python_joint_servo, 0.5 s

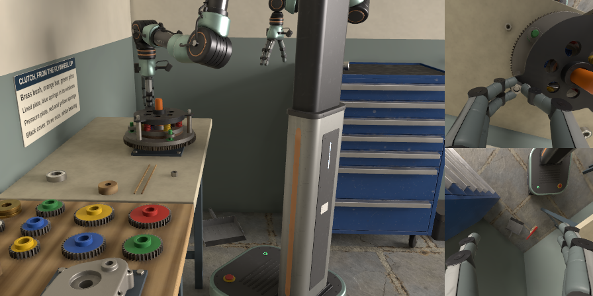R joints -23 51 132 46 -96 -58, 301 -338 227, 0 0 -100, 0 100 0, 126, tips 0 -75 146, 12 74 147, -12 74 147. L joints -11 18 113 19 -99 -28, 360 304 138, 3 -1 -100, -82 58 -3, 4, tips 0 11 144, 12 -11 146, -12 -11 145. Torso joints 917. Base. Camera -769 1173 455, 64 -70 -32, -74 -67 1
right.servo_j([-0.394, 0.882, 2.312, 0.798, -1.682, -1.019])
right.gripper.move(0.126)
right.move_thumb(0.000, -0.075, 0.146)
right.move_index(0.012, 0.074, 0.147)
right.move_middle(-0.012, 0.074, 0.147)
left.servo_j([-0.200, 0.315, 1.979, 0.325, -1.732, -0.490])
left.gripper.move(0.004)
left.move_thumb(0.000, 0.011, 0.144)
left.move_index(0.012, -0.011, 0.146)
left.move_middle(-0.012, -0.011, 0.145)
torso.move(0.917)
base.move(0.000, 0.000, 0.000)

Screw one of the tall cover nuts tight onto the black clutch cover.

right.servo_j([-0.394, 0.884, 2.311, 0.798, -1.681, -1.019])
left.servo_j([-0.166, 0.320, 1.946, 0.352, -1.760, -1.627])
left.gripper.move(0.000)
left.move_thumb(0.000, -0.008, 0.133)
left.move_index(0.012, 0.006, 0.138)
left.move_middle(-0.012, 0.003, 0.139)
